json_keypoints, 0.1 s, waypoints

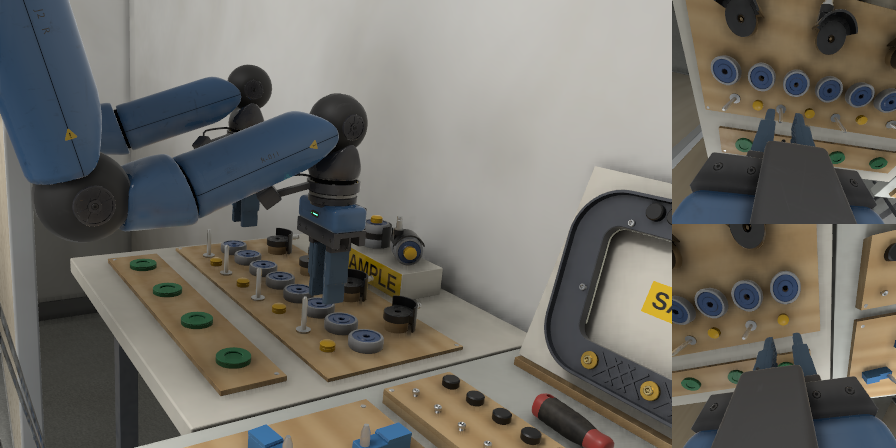R 479 -208 89, 0 -1 -100, 0 -100 1, 26. L 507 119 102, 0 0 -100, 0 -100 0, 26. Base. Camera 19 -932 417, 52 81 -27, 85 -52 7
{"right": {"points": [479.4, -207.4, 208.7, 479.1, -185.6, 88.6, 479.1, -231.2, 88.9]}, "left": {"points": [507.2, 118.8, 222.0, 507.5, 95.8, 101.9, 507.5, 142.0, 102.0]}, "base": [0.0, 0.0, 0.000]}

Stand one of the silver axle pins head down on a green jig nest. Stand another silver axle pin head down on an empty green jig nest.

{"right": {"points": [484.2, -155.8, 198.5, 484.2, -133.0, 78.5, 484.1, -178.6, 78.5]}, "left": {"points": [482.5, 120.2, 201.4, 482.5, 97.1, 81.4, 482.5, 143.3, 81.4]}, "base": [-0.3, 0.7, 0.000]}
